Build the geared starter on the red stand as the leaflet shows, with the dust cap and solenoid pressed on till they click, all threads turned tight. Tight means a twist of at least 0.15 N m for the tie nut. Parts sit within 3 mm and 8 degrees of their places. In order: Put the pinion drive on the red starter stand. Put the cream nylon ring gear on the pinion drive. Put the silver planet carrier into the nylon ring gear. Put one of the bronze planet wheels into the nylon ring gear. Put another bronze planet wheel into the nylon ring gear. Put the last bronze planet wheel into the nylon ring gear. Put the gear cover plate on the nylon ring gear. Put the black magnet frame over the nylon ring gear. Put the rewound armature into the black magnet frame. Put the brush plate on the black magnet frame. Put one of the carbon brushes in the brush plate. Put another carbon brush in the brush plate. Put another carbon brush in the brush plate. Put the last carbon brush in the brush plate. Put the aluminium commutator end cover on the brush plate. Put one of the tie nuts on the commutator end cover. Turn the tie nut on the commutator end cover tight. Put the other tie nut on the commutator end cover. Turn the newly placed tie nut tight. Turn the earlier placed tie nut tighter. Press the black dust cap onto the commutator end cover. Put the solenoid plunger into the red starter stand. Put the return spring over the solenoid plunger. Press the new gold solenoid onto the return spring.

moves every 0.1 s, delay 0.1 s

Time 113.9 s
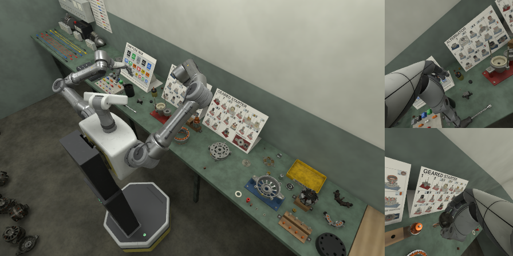C549 R513738514498599487600501492041t514521634i526579635m507579635r489546560e509665441 L381739573500600500432500427104t509510633i525388635m506387635r489387631e289732535

R507490489500519499500t500514497m500494499
R508490489499519500500t500514498
R508490489499519500500t500514497e496500505
R508491488500519500500t500514497e491495504
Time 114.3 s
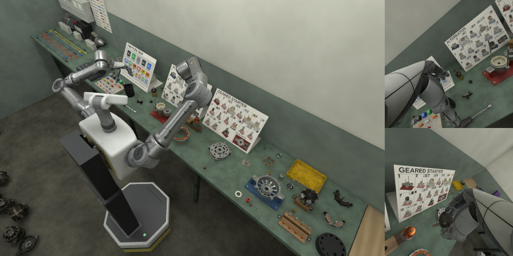C549 R515734510496599488594500467041t514521634i526579635m507579635r489546560e509665441 L381739573500600500432500427104t509510633i525388635m506387635r489387631e289733535

R508491488500519500500t500514497e492495503
R507490488500519500500t500514497e496499504
R507490489500518500500t500514497
R507492490500516500500t500514497
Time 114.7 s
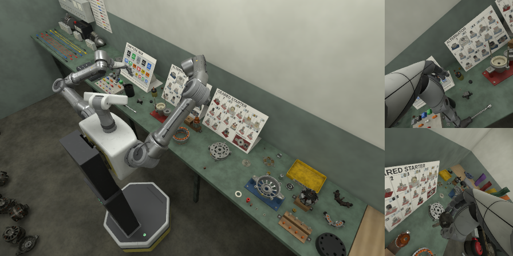C549 R518730506492599490581500441041t514522634i526579635m507579635r489546560e506662441 L381739573500600500432500427104t509510633i525388635m506387635r489387631e289733535

R507493491499514500500t500514498
R505495492499511500500t500514498
R502496494500507500500t500514498
R501497496500504500500t500514497
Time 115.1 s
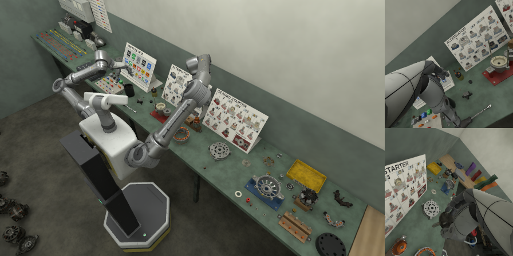C549 R521728503491599491568500426041t514522634i526579635m507579635r489546560e507663441 L381739573500600500432500427104t509510633i525388635m506387635r489387631e289733535

Rt500514497
Rt500514497
Rt500514497
Rt500514498
Rt500514498 B499504500
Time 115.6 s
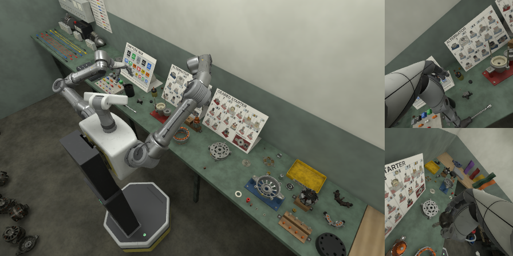C549 R521728503490599491566500425041t514522634i526579635m507579635r489546560e508664441 L381739573500600500432500427104t509510633i525388635m506387635r489387631e289733535

Rt500514498 B498513500
Rt500514497 B496522501
Rt500514497 B495530501
Rt500514497 B493538501
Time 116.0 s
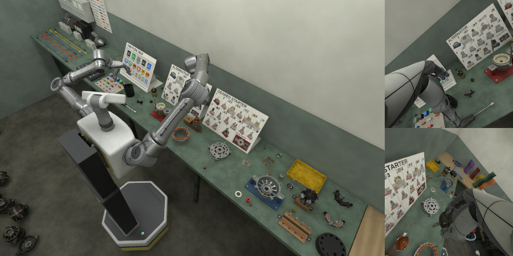C549 R516728506490599491566500425041t514522634i526579635m507579635r489546560e503664445 L375738576500600500432500427104t509510633i525388635m506387635r489387631e284733538

Rt500514497m500493498 B492545501
Rt500514497 B491550502
Rt500514497 B490555502
R500499499t500514498 B490559502
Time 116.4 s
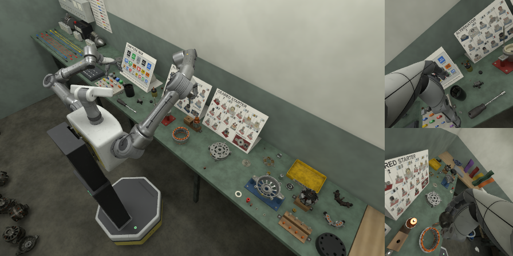C549 R497728518490599491566500425041t514522634i526579635m507579635r489546560e487664455 L357739588500600500432500426104t509510633i525388635m506387635r489387631e267733548

Rt500514498 B490561502
Rt500514498 B489561502
Rt500514497 B489561502
Rt500514497 B490558502
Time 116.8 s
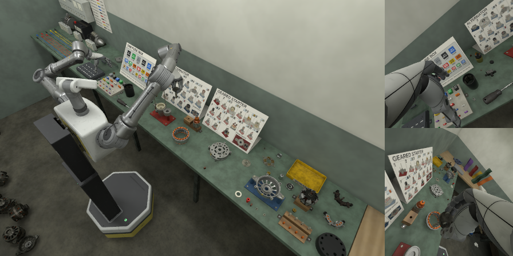C549 R471728536490599491567500426041t514521634i526579635m507579635r489546560e458664475 L329739605500600500433500426104t509510633i525388635m506387635r489387631e238733565

Rt500514497 B490555502
Rt500514497 B491550502
Rt500514497 B492544501
Rt500514497 B493537501
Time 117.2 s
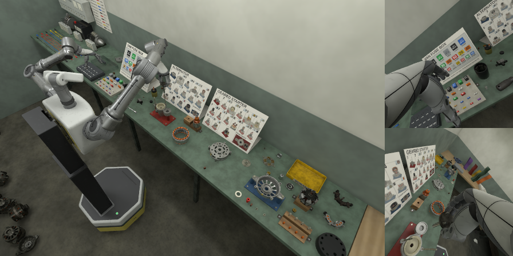C549 R453728547491599491567500426041t514522634i526579635m507579635r489546560e443664484 L311739615500600500433500426104t509510633i525388635m506387635r489387631e223732574

Rt500514498 B495529501
Rt500514498 B497521501
Rt500514498 B498512500
Rt500514497
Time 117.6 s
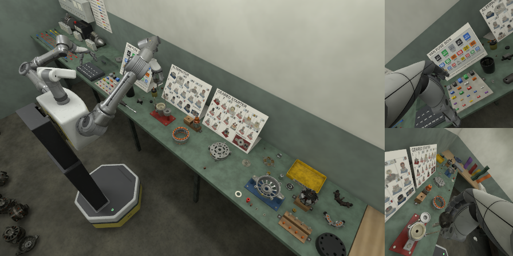C549 R443728554491599491567500426041t514521634i526579635m507579635r489546560e431664492 L301739622500600500433500425104t509510633i525388635m506387635r489387631e211732581

Rt500514497
Rt500514497
Rt500514497
Rt500514498
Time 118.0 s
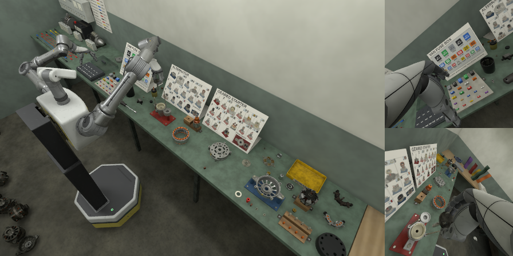C549 R443728553490599491567500426041t514521634i526579635m507579635r489546560e431664492 L302738621500600500433500426104t509510633i525388635m506387635r489387631e210732582

Rt500514498
Rt500514498
Rt500514497
Rt500514497
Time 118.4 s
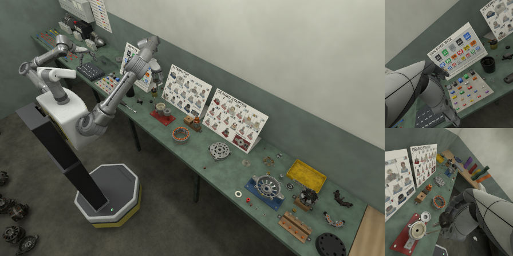C549 R443728554490599491567500426041t514521634i526579635m507579635r489546560e430664493 L301739622500600500433500425104t509510633i525388635m506387635r489387631e210733582

Rt500514497
R501504497t500514497
R504516495t500514498
R506528494t500514498
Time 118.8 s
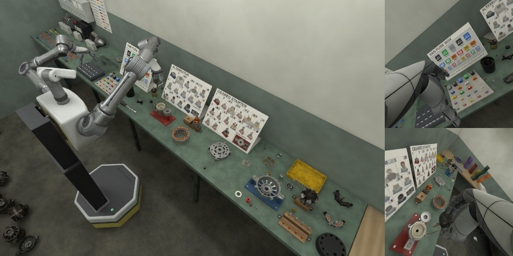C549 R443730553490599491567500426041t514521634i526579635m507579635r489546560e431664492 L301739622500600500433500426104t509510633i525388635m506387635r489387631e210733582

R504537495t500514498
R502541497501500500500t500514497
R500542498t500514497
R499542498t500514497e506519511
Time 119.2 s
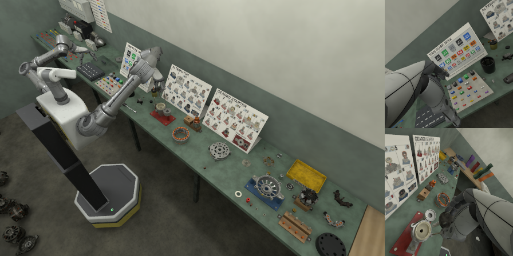C549 R445749552490599491567500426041t514521634i526579635m507579635r489546560e437672494 L301739622500600500433500426104t509510633i525388635m506387635r489387631e210733582

R499541498t500514497e504519512
R500538498t500514498
R501531498t500514498
R500521498t500514498
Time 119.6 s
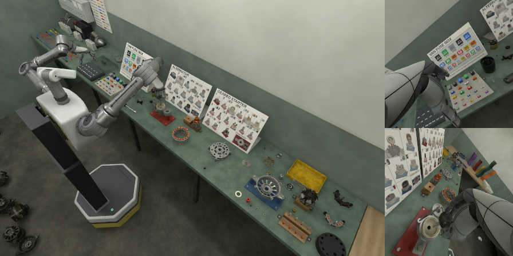C549 R445765552491599491567500426041t514521634i526579635m507579635r489546560e438678498 L301739622500600500433500425104t509510633i525388635m506387635r489387631e210733582

R499509498t500514497
Rt500514497
Rt500514497
Rt500514497
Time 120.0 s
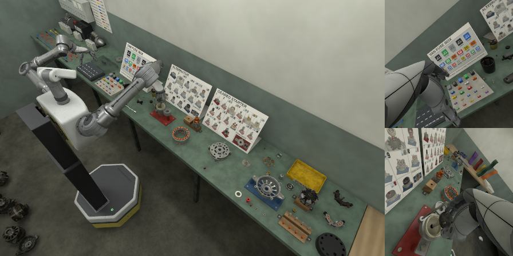C549 R444769552490599491567500426041t514521634i526579635m507579635r489546560e439682499 L301739622500600500433500426104t509510633i525388635m506387635r489387631e210733582

Rt500514498
Rt500514498
R500501499t500514498
R500503499500501500500t500514497
R500504498t500514497
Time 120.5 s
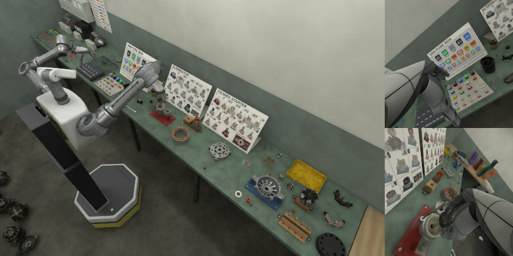C549 R444770553490599492567500426041t514521634i526579635m507579635r489546560e439682499 L301739622500600500433500425104t509510633i525388635m506387635r489387631e210733582

R500504498t500514497
R500504498t500514497
R500504498t500514498
R500504498t500514498
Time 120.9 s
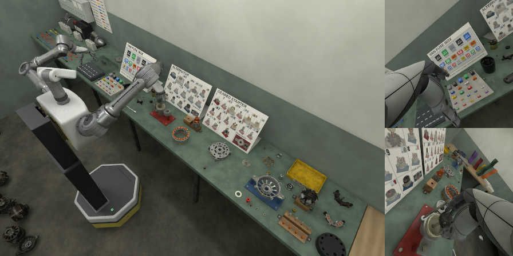C549 R444772552490599491567500425041t514521634i526579635m507579635r489546560e439683500 L301739622500600500433500426104t509510633i525388635m506387635r489387631e210733582

R500504499t500514498
R500504499t500514497
R500504498t500514497
R500503498t500514497
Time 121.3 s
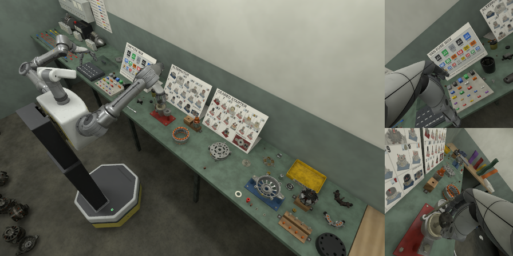C549 R444774553490599491567500426041t514521634i526579635m507579635r489546560e440685500 L301739622500600500433500426104t509510633i525388635m506387635r489387631e210733582

R500503498t500514497
R500504499t500514498
R500504499t500514498
R500504498t500514498
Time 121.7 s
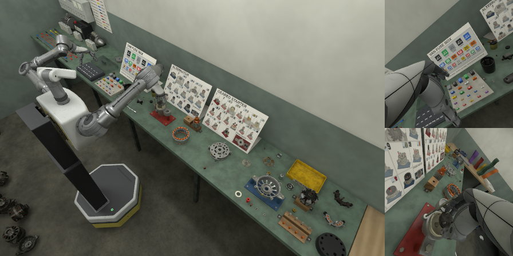C549 R444776553490599491567500426041t514521634i526579635m507579635r489546560e440686501 L301739622500600500433500426104t509510633i525388635m506387635r489387631e210733582

R500504498t500514497
R500504498t500514497
R500504498t500514497
R500504499t500514497
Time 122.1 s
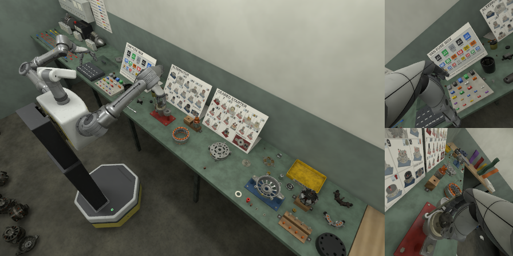C549 R445779552490599491567500425041t514521634i526579635m507579635r489546560e440688501 L301739622500600500433500426104t509510633i525388635m506387635r489387631e210733582

R500504499t500514497
R500503498t500514498
R500503498t500514498
R500502499t500514498
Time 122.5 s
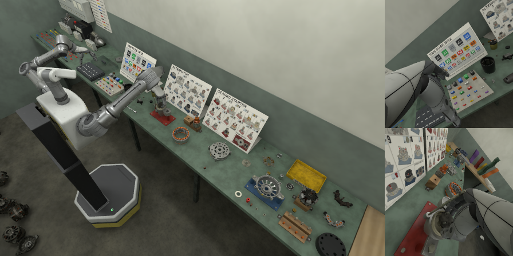C549 R445781552490599491567500425041t514521634i526579635m507579635r489546560e441689502 L301739622500600500433500426104t509510633i525388635m506387635r489387631e210733582

Rt500514497
Rt500514497
R500499498t500514497
Rt500512498i500494499m499494498
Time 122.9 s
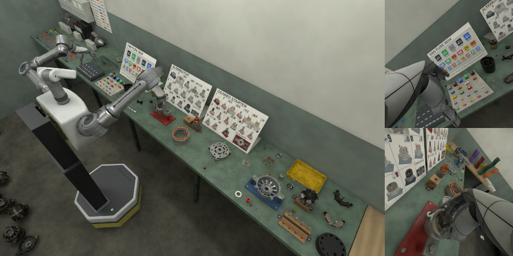C549 R445782553490599491567500426041t514521634i526579635m507579635r489546560e441689502 L301739622500600500433500426104t509510633i525388635m506387635r489387631e210733582

Rt500505499i500497499m500498499
Rt500499500i500501500m501500500
Rm500501500
Rm500501500
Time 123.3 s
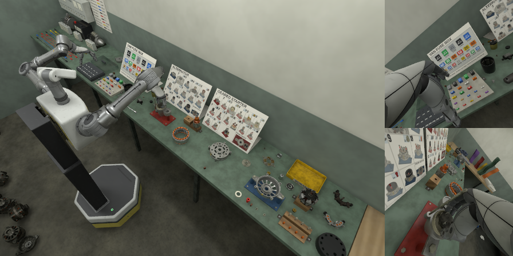C549 R445782552490599491567500426044t513520634i526580635m507580635r489546560e441689502 L301739622500600500433500425104t509510633i525388635m506387635r489387631e210733582

Rt500499500i500502500m500502500r500499502
Rt500498500i500503500m500503500r500499505
Rr500497507
Rr500498507
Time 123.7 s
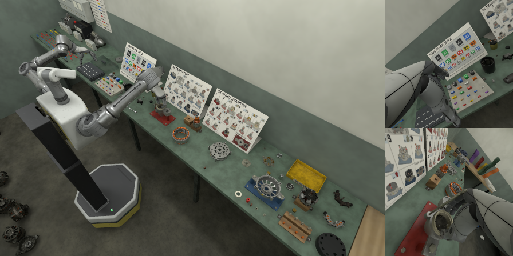C549 R445781552490599491567500426047t513519634i526582635m507582635r489545564e441689502 L301739622500600500433500426104t509510633i525388635m506387635r489387631e210733582

Rr500499506
hold
hold
R500488498
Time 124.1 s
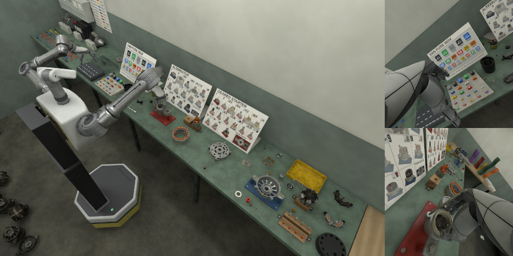C549 R445781552490599491567500426048t513518634i526583635m507583635r489544571e441689502 L301739622500600500433500426104t509510633i525388635m506387635r489387631e210733582

R500475498
R499465499e493480495
R499460498
R500458499
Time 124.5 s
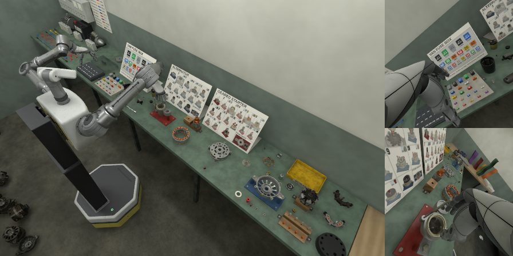C549 R444768552491599492567500426048t513518634i526583635m507583635r489544571e439681499 L301739622500600500433500426104t509510633i525388635m506387635r489387631e210733582

R500461499
R501468498
R501477498
R500488499
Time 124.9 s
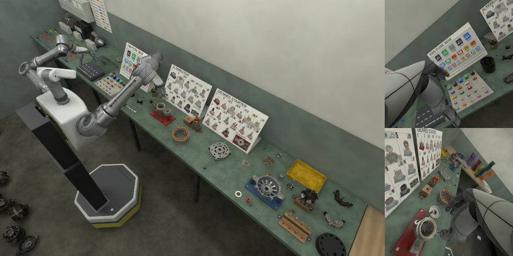C549 R444755552490599492567500426048t513518634i526583635m507583635r489544571e437675496 L301739622500600500433500425104t509510633i525388635m506387635r489387631e210733582

R500496499
hold
hold
hold
Rt500497501i499504501m499495498
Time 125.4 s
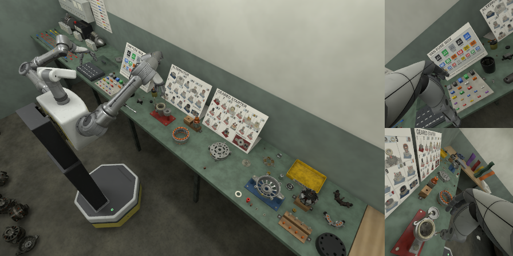C549 R444753553490599491567500426048t513518634i526583635m507583635r489544571e437674495 L301739622500600500433500426104t509510633i525388635m506387635r489387631e210733582

Rt498489502i496514502m498479486
Rt497479500i495523500m499470469
Rt496477498i494521498m501473455
Rt497483497i494514497m502487463
